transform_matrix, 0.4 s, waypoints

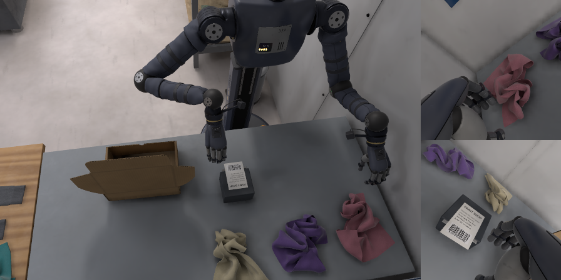R 427 -242 152, 0 0 -100, 100 0 0, 57, tips 15 10 124, 21 83 125, 4 83 125, -13 83 122, -27 86 109. L 598 294 136, 10 1 -100, -99 -7 -10, 41, tips 15 -19 124, 21 -75 125, 4 -75 125, -12 -76 122, -27 -77 109. Base. Camera 956 -385 1196, -48 10 -87, 15 99 3
right matrix: 0.002 1.000 -0.002 0.427 1.000 -0.002 0.003 -0.242 0.003 -0.002 -1.000 0.152; gripper: 0.057; thumb: 0.015 0.010 0.124; index: 0.021 0.083 0.125; middle: 0.004 0.083 0.125; ring: -0.013 0.083 0.122; little: -0.027 0.086 0.109
left matrix: 0.066 -0.993 0.099 0.598 -0.998 -0.065 0.010 0.294 -0.003 -0.100 -0.995 0.136; gripper: 0.041; thumb: 0.015 -0.019 0.124; index: 0.021 -0.075 0.125; middle: 0.004 -0.075 0.125; ring: -0.012 -0.076 0.122; little: -0.027 -0.077 0.109
base: 0.000 0.000 0.000

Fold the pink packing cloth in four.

right matrix: 0.003 0.998 0.055 0.452 0.899 -0.027 0.437 -0.146 0.438 0.048 -0.898 0.171; thumb: 0.015 0.011 0.124; little: -0.028 0.085 0.109
left matrix: 0.073 -0.996 0.047 0.637 -0.997 -0.073 0.001 0.313 0.002 -0.047 -0.999 0.089; middle: 0.004 -0.076 0.125
